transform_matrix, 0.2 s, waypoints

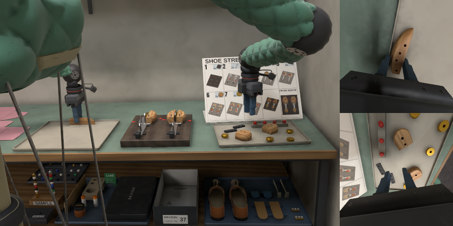R 852 -375 92, 0 0 -100, -77 -64 0, 33. L 767 387 29, 0 0 -100, -96 -29 0, 34. Base. Camera -509 -623 507, 88 38 -29, 38 -92 -5
right matrix: 0.640 -0.768 -0.002 0.852 -0.768 -0.640 0.002 -0.375 -0.003 0.000 -1.000 0.092; gripper: 0.033
left matrix: 0.287 -0.958 0.001 0.767 -0.958 -0.287 -0.002 0.387 0.002 -0.001 -1.000 0.029; gripper: 0.034
base: 0.000 0.000 0.000

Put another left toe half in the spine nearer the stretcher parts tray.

right matrix: 0.640 -0.768 -0.002 0.852 -0.768 -0.640 0.003 -0.375 -0.004 0.000 -1.000 0.092
left matrix: 0.287 -0.958 0.002 0.767 -0.958 -0.287 -0.002 0.388 0.002 -0.001 -1.000 0.034; gripper: 0.000
